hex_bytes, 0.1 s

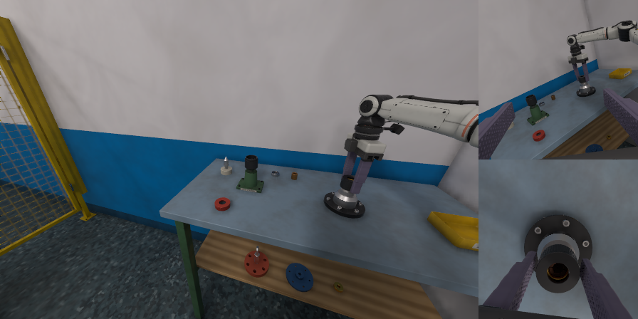R 388 301 477, 0 100 0, -16 0 -99, 63. L -241 88 94, 76 7 65, 64 14 -76, 128. Camera 398, 0 40 92, 100 0 0

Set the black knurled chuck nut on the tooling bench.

800800800802801A70812800800800800800800000
